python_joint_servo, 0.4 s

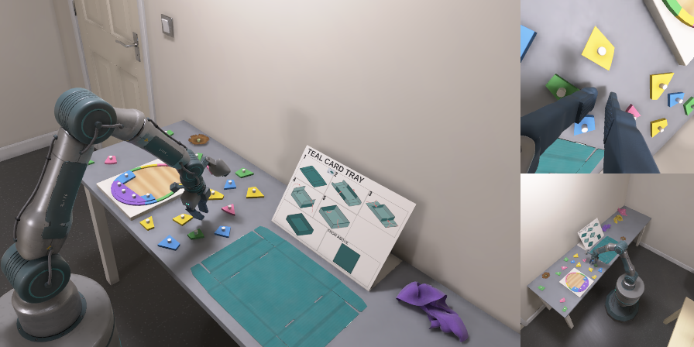R joints 21 24 115 16 25 55, 550 -173 807, 31 0 -95, 95 -1 31, 18. Torso joints 21. Base. Camera -430 -756 1768, 76 29 -57, 39 -92 5
arm.servo_j([0.373, 0.415, 2.015, 0.281, 0.433, 0.965])
arm.gripper.move(0.018)
torso.move(0.021)
base.move(0.000, 0.000, 0.000)

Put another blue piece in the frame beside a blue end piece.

arm.servo_j([0.538, 0.496, 1.916, 0.401, 0.502, 0.591])
